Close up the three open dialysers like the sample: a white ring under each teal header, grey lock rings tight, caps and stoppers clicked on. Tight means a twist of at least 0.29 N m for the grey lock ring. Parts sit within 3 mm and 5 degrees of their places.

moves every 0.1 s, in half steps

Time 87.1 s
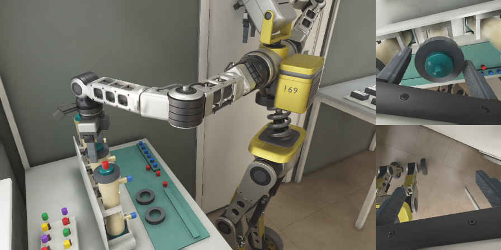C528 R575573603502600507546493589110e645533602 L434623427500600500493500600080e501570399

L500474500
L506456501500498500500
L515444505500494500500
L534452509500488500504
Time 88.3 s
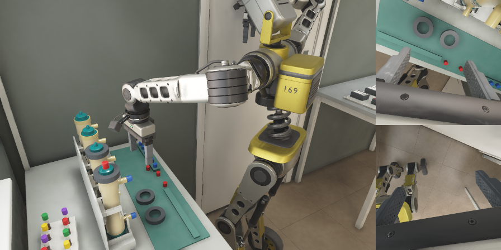C528 R575573603502600507546493588110e645533602 L467631431499600500433500574084e523553391

L530612476502450499500
L526612477500452500500
L521612477500452500500
L519608481500458500500
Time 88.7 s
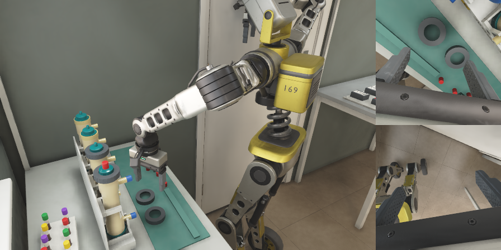C528 R575573603502600507546493588110e645533602 L473655426500600500411500545084e518556392

L515600483500468500500
L511582488500478500500
L506558494500488500500
L502532499
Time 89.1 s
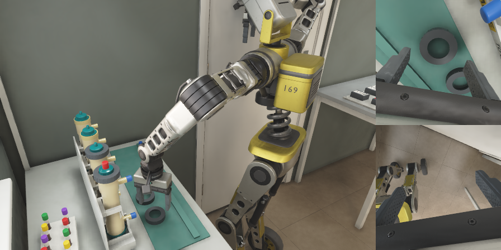C528 R575573603502600507546493589110e645533602 L475673424500600500404500529084e510562394

L502512499
L500502500
hold
hold
L497510499
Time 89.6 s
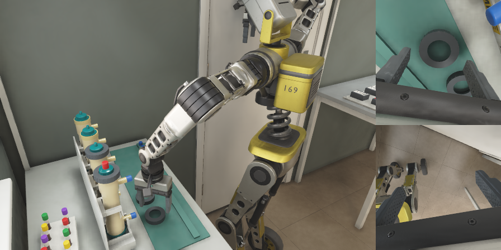C528 R575573603502600507546493588110e645533602 L476675424500600500404500529084e510563395

L496522498
L499532498
L500536500
L500532500498498501500
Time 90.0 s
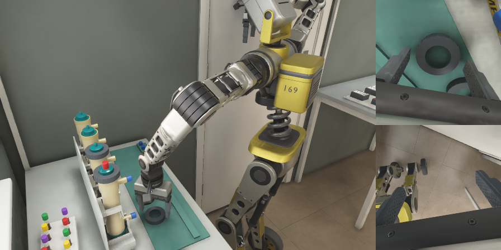C528 R575573603502600507546493588110e645533602 L475681424500600500404500529084e506567396

L499522498
L500512500500500500500
L500504500500500500471
hold
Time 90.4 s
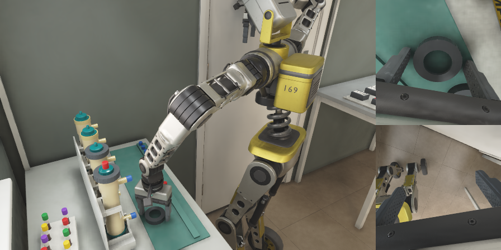C528 R575573603502600507546493588110e645533602 L475684423500600500404500528079e505569397

hold
hold
L500496500
L500482500
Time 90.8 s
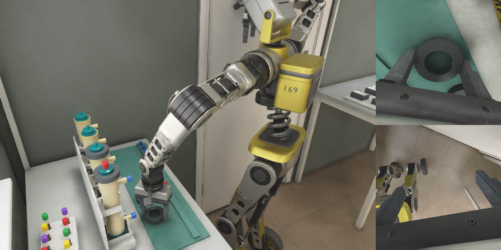C528 R575573603502600507546493588110e645533602 L475684423500600500404500528068e505569397

L498462501500498500500
L496438505500486500500
L491420513503468501500e540464484
L483418522503442501500e536474487
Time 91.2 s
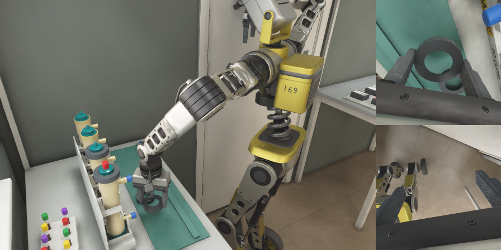C528 R575573603502600507546493588110e645533602 L474670425499600500401499512068e511562394

L477424531503422501500e525486491
L476430537503410501500e514492496
L474434538503404501500e508498497
L472434539504402500500e503502498
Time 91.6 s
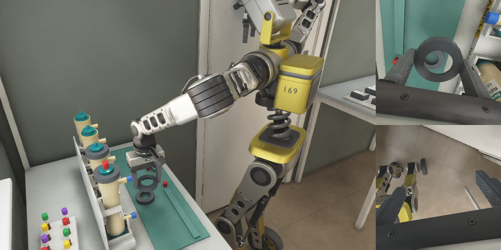C528 R575573603502600507546493588110e645534602 L468655433498600501415499447068e515560393

L472432539504402500500e501506497
L472434539504402500500
L472434539503402498500
L472434539503402498500
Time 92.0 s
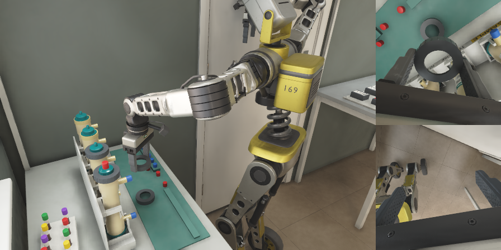C528 R575573603502600507546493588110e645533602 L462640441497600503471502404068e514562393

L472432539506402499500
L472432539506402499500
L471434537505402497500
L468436536505400497500
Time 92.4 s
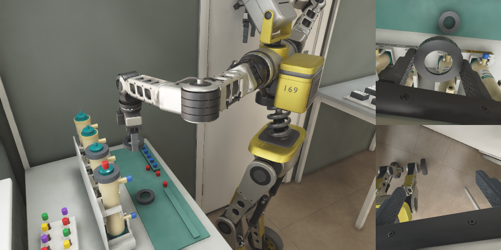C528 R575573603502600507546493588110e645533602 L456626449496600504541505409068e509565395

L467438535505400497500
L463444531507402496500
L455450526508402497500
L446458520507402496500
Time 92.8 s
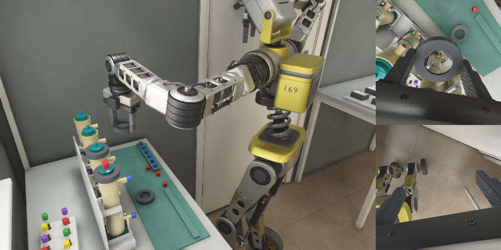C528 R575573603502600507546493588110e645533602 L447614455495600506591507460068e501570399

L439466515507402496500
L429476507507402496500
L420484501507404496500
L416496494507410496500
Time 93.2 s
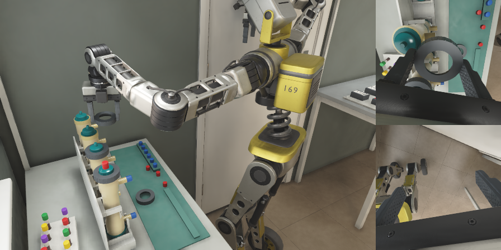C528 R575573603502600507546493588110e645533602 L432609456494600508596503529068e490577409

L417504488505420497500e462512545
L435506487503440498500
L455506488503462501500
L477504493501482502500
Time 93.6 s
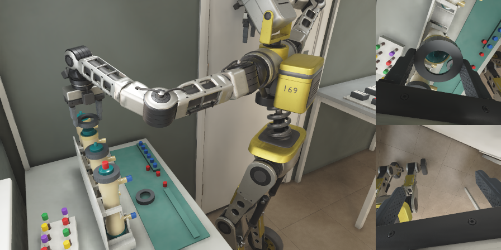C528 R575573603502600507546493589110e645533602 L420610454494599508578500562068e484579417

L492502498500494500500
hold
L500500500
L502504499
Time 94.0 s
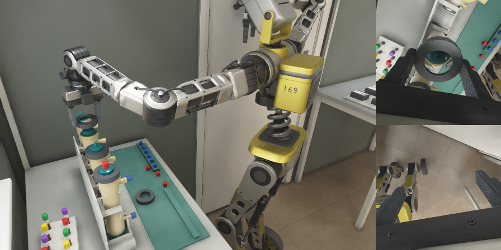C528 R575573603502600507546493588110e645533602 L419610454493599508577500564068e483579418

L503520498
L503538498
L502540496
L501532497
